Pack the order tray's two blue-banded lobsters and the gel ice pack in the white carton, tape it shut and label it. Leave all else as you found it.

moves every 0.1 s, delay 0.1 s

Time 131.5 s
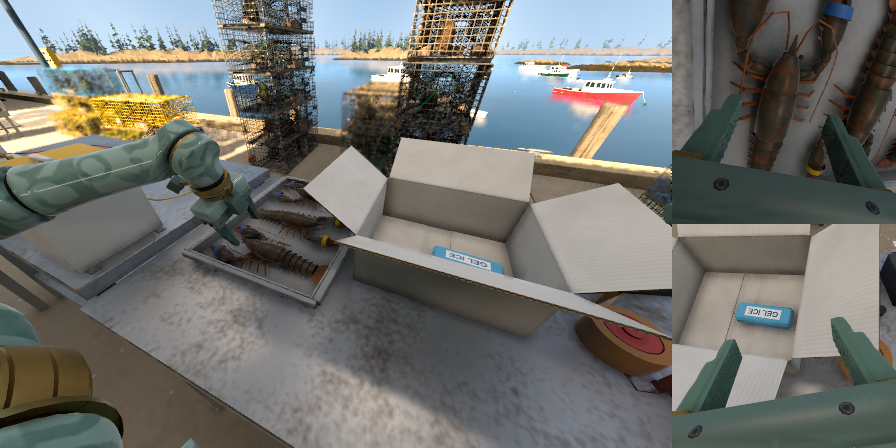C538 R597532299506564577600500492078e624517195 L446585355511596526539472588070e381542300 E531538

hold
L502512504494500503500
L504525508487500506500
L505532510484500507500
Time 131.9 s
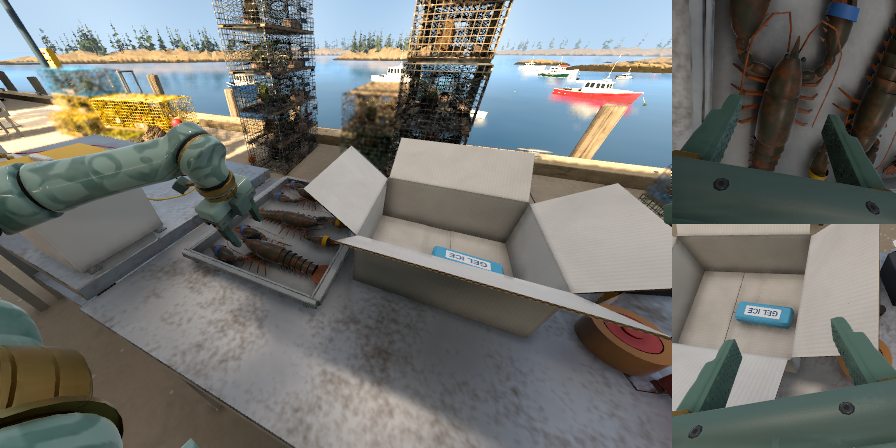C538 R597532299506564576600500492078e624516195 L447589356508598520540479589070e382541302 E531538

L504532508486500506500e524490526
L502529505491500504500
L501526502496500502500
L500525500
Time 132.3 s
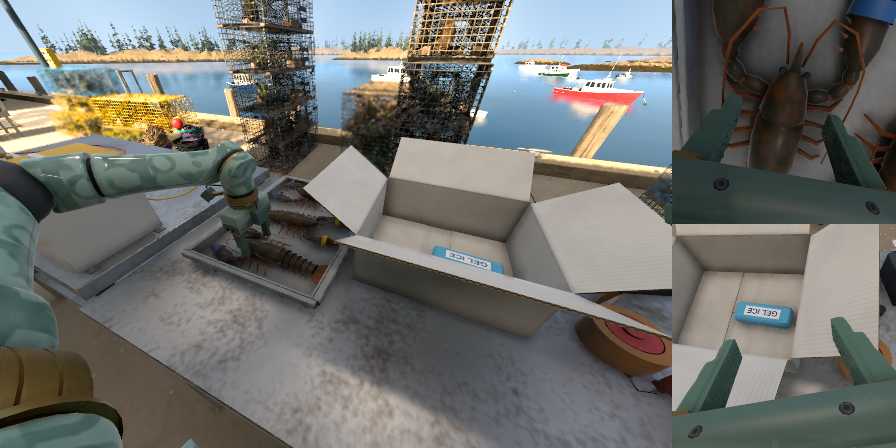C538 R597532299506564576600500492078e624516195 L448602359500600501540499591070e391537313 E531538

L500521500
L500513500500500499500
hold
L500503499500500500492
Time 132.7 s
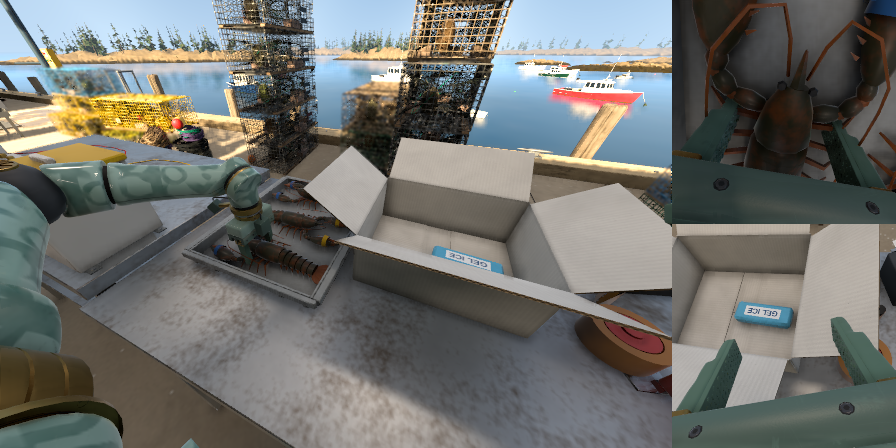C538 R597532299506564576600500492078e624516195 L448609360500600500541500591070e393538315 E531538

hold
L500503500501500500492
hold
L500503501501500499492
